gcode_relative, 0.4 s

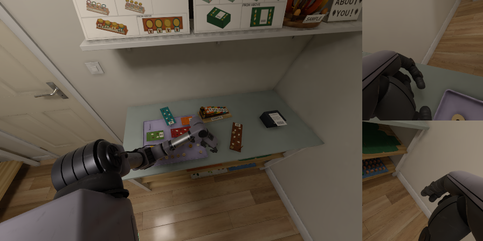R 410 -300 147, 0 0 -100, 99 15 0, 96, tips 15 -12 123, 26 105 124, 5 106 125, -16 106 122, -40 102 103. L 486 286 56, 1 0 -100, -63 78 0, 15, tips 16 -25 108, 23 -68 109, 5 -43 74, -11 -40 66, -27 -37 60. Base. Head 65 54. Camera 191 67 802, 25 54 -80, 91 -42 0

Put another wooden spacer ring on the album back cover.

T2 G91 G1 X-27.0 Y9.9 Z-15.5 A0.1 B0.3 C-5.0 S15.5
